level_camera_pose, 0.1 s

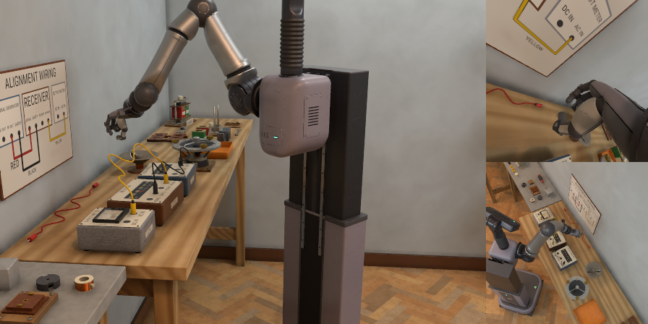R -399 370 1638, -20 97 14, -76 -24 61, 12, tips 14 22 91, 15 57 91, 5 36 62, -8 34 56. Base. Camera 1418, 0 26 96, 100 0 0
R400592660480597514424476561012t500500500i500500500m500500500r500500500 B500500500

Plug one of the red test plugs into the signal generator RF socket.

R390596665485597522408479532012r500500499
